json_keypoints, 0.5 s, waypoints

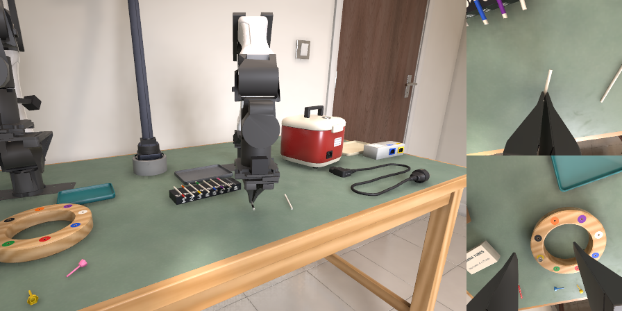R 253 -252 116, 2 -4 -100, -1 100 -4, 75. L 353 179 30, 0 0 -100, 29 96 0, 2. Camera 844 -53 276, -90 35 -27, 36 93 0
{"right": {"points": [250.9, -247.1, 236.3, 254.0, -299.1, 118.2, 252.6, -204.2, 114.6]}, "left": {"points": [353.0, 179.6, 150.3, 356.7, 190.2, 30.3, 350.2, 168.7, 30.3]}}

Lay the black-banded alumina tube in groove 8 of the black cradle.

{"right": {"points": [251.0, -247.1, 236.2, 253.9, -299.2, 118.2, 252.7, -204.3, 114.5]}, "left": {"points": [258.1, 182.4, 169.7, 258.2, 191.5, 49.7, 258.8, 171.5, 49.8]}}
